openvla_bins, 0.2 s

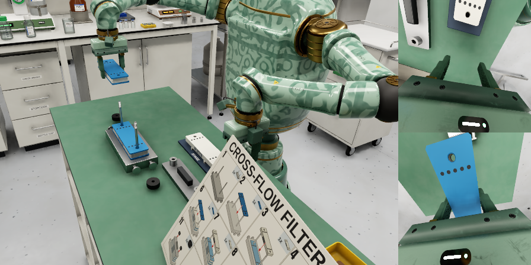R -304 -210 1135, -2 86 52, -87 23 -42, 58. L 117 73 861, -2 86 51, 87 -24 44, 66. Base. Camera 591, 3 -85 -52

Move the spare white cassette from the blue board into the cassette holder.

128 128 128 128 128 128 110 104 111 158 128 128 130 162 128 128 128
